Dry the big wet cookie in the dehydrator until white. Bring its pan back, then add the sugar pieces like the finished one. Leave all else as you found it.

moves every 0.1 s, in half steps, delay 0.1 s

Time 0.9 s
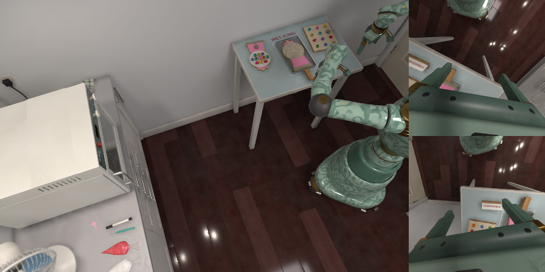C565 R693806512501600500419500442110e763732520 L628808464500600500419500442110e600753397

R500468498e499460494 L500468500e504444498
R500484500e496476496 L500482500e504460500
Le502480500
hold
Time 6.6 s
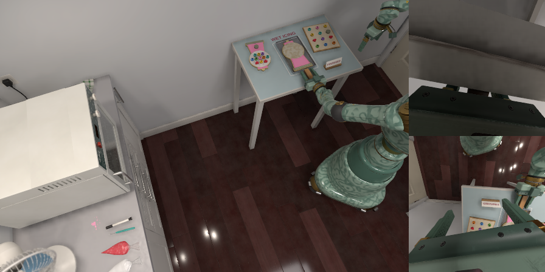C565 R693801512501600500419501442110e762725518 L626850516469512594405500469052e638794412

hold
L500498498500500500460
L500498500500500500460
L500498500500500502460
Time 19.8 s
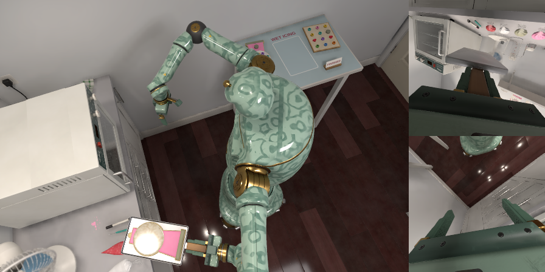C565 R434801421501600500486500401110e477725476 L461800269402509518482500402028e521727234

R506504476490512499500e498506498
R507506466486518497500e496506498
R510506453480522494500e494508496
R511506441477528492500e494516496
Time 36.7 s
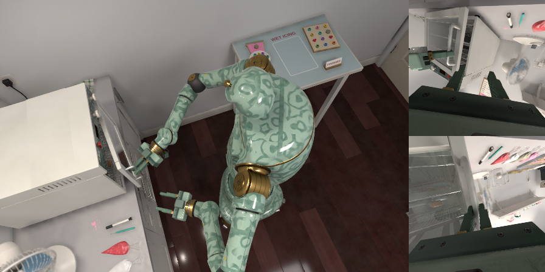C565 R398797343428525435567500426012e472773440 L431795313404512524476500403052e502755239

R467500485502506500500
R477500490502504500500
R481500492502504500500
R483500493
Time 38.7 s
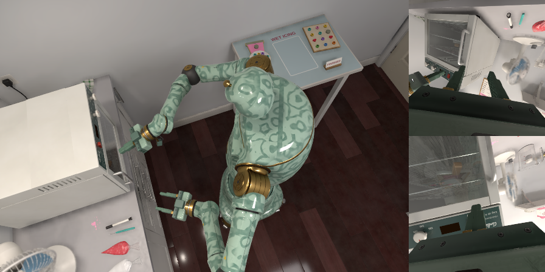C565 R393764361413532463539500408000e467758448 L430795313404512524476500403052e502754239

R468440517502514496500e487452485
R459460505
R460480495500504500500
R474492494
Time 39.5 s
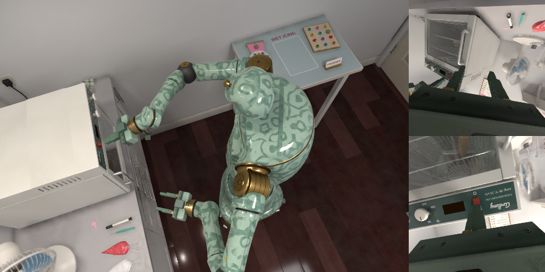C565 R384753364411534471531500405000e464750443 L430795313404512524476500403052e502754239

hold
R500500498 L502500498
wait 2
R500500500
hold
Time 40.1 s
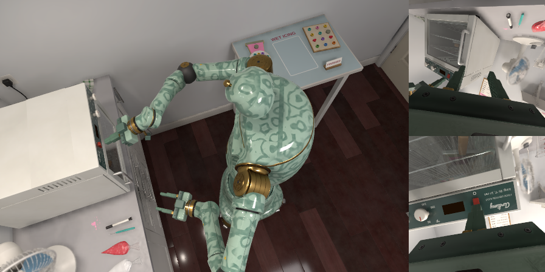C565 R383753363410534471531500405000e464750443 L431795313404512524476500403052e502754239

hold
R500500500
R494500500
R490502499
R490502499
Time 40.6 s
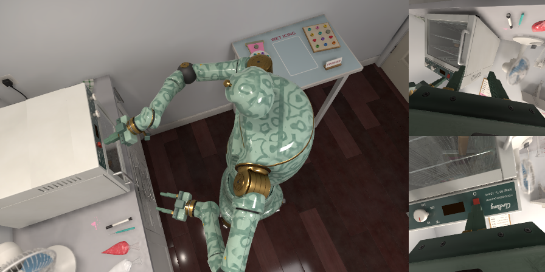C565 R382753363410534471531500405000e464750442 L431795313404512524476500403052e502754239

R490502499
R490500499500500498500
R490500497
R490500497
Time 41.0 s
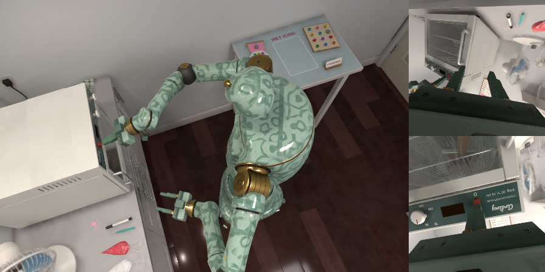C565 R380754363411535471531500405000e464749441 L431795313404512524476500403052e502754239

R490498495
R490498497
R488502497
R484504497
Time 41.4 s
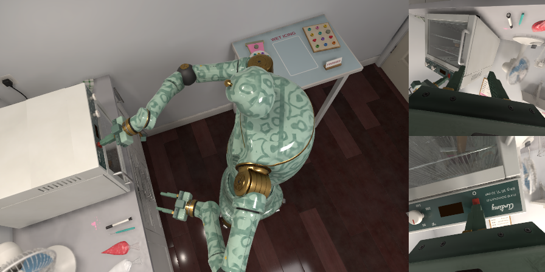C565 R379753362411534471531500405000e464749439 L431795313404512524476500403052e502754239

R480506496500500500500
R476506494
R478506494
R496506502
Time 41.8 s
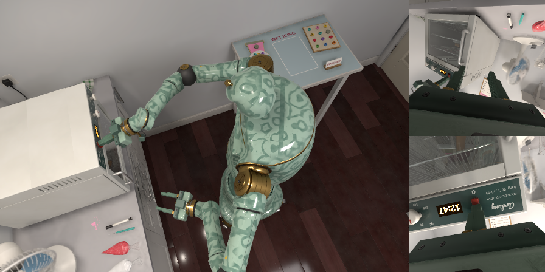C565 R377752362411534471531500405000e463748438 L431794313404512524476500403052e502754239

R498510502
hold
hold
hold
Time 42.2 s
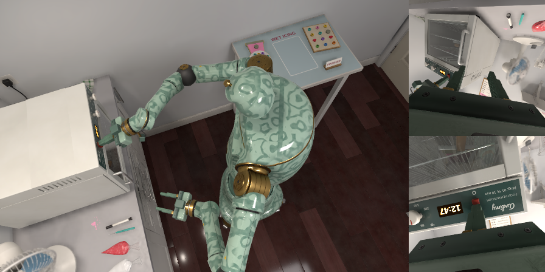C565 R378753362411534471531500405000e463749439 L431795313404512524476500403052e502754239

hold
R519506514500500500540
R537508533502500502540
R527504562509498511540
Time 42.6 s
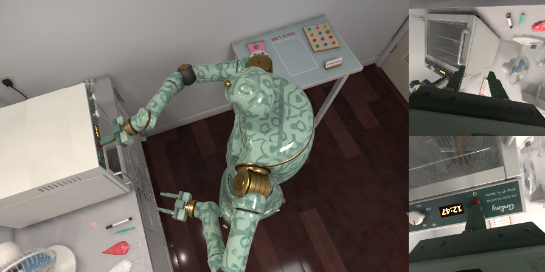C565 R380754363411534471531501405000e464749440 L430795313404512524476500403052e502754239

R503500587514496519540
R486502599518496524540e525502586
R479502603518496524514
R478502600518496524500
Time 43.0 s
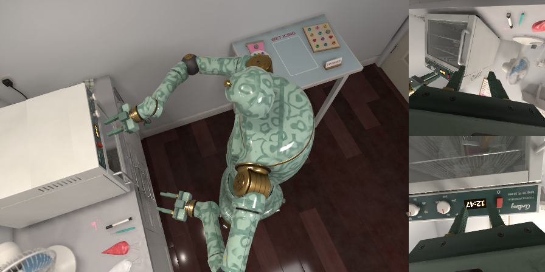C565 R380754381407524472533515407048e468752456 L431795313404512524476500403052e502754239

R480504601518494524500
R480502601518496524500
R480500601518496524500
R478500599518496524500e536502553
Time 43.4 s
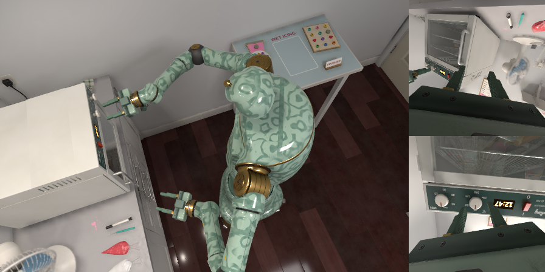C565 R376755402405512471532533411048e475754471 L431795313404512524476500403052e502754239

R480502595518496524500
R485502579516496519500
R489502559511498515500
R493500532505500508500
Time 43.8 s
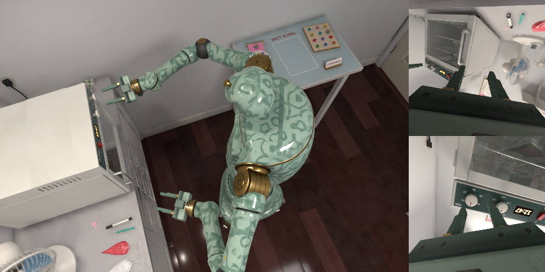C565 R372756422405501469528549417048e483756481 L431795313404512524476500403052e502754239

R499500510
R500498502500500500500
hold
hold
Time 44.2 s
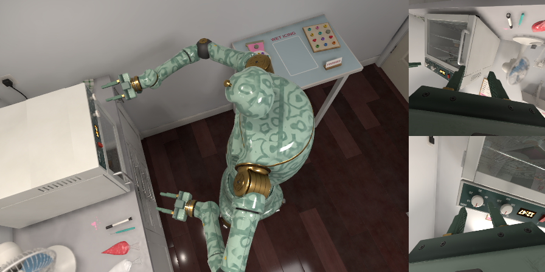C565 R371756423405500468527550418048e483756481 L431795313404512524476500403052e502754239

hold
hold
R502498498
R502496498
hold
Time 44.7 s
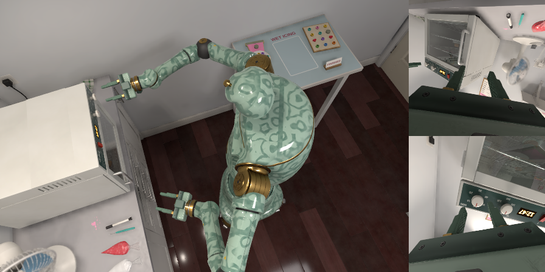C565 R372756423405500468527550418048e483756481 L431795313404512524476500403052e502754239

hold
hold
R480500494
R461500487
R453500482
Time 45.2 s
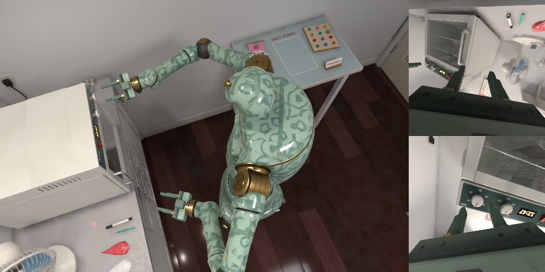C565 R370756423405500469527550418048e482756480 L431795313404512524476500403052e502754239

R459500485
R467498489
R473498492
R482498495
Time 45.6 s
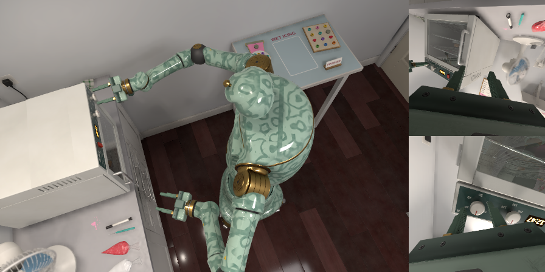C565 R361756419405500468528550418048e476756472 L430795313404512524476500403052e502754239

hold
hold
R502498500500500500476
R502500500
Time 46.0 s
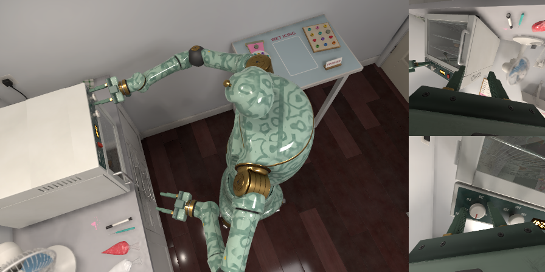C565 R359756419405500468527550418048e475755470 L430795313404512524476500403052e502754239

hold
hold
R500498502496500500500
R500498502475500492500
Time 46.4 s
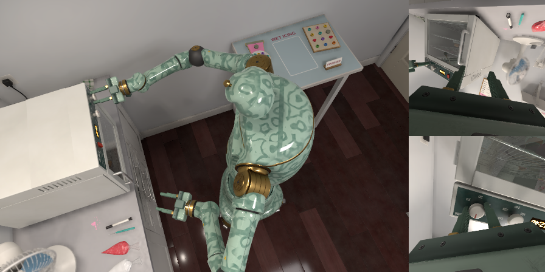C565 R359756418405500468528550418033e475755470 L431795313404512524476500403052e502754239

R500498502451500484500
R500498502439500481500
R500498502437500481500
R500498502438500479500
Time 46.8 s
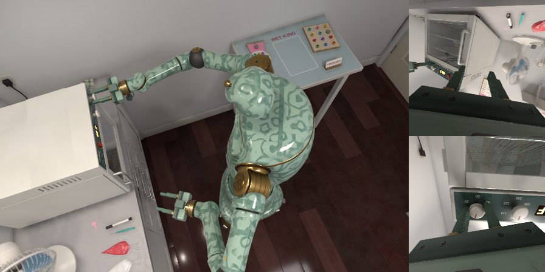C565 R359756418405500468531522408033e475758469 L431795313404512524476500403052e502754239

R500498502438500479500e502516494
R500498502438500479500
R500498502435500481500
R500498502437500481500
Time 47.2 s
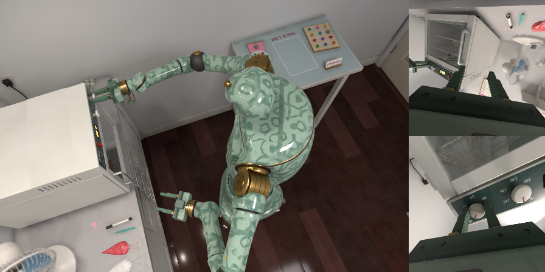C565 R359756418405500468531475408033e476762468 L431795313404512524476500403052e502754239

R500498502441500481500
R500498502463500487500
R500498502484500495515
hold
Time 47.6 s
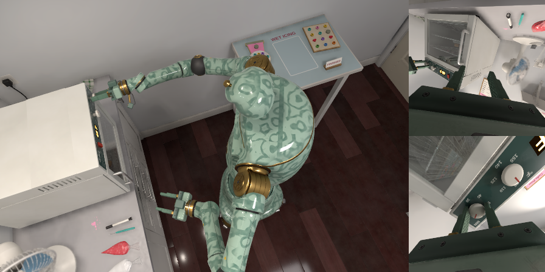C565 R359756419405500468525439425033e476766465 L431795313404512524476500403052e502754239

hold
hold
R508500501
R533502509e522514526
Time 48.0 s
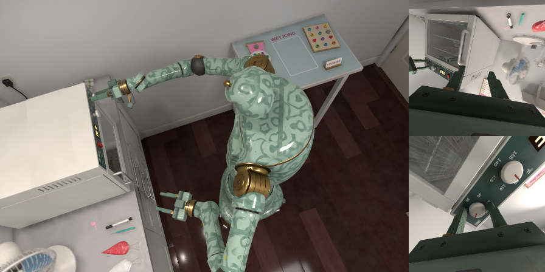C565 R359756419405500468525438425048e476766466 L430795313404512524476500403052e502754239

R561504513502500500500e540526545
R571518492512498499500e539526539
R563534461524496496460
R550546432533494493460
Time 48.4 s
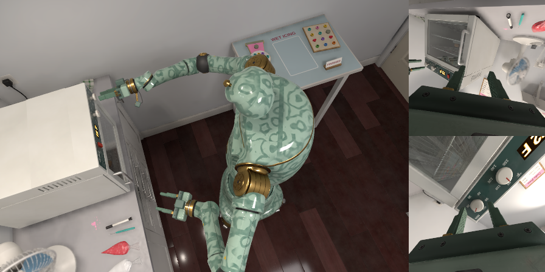C565 R370758419405502468525442422048e483771473 L431795313404512524476500403052e502754239

R539556415537494493460
R533556412539494493488
R533558414539494491500
R535554417537492491500
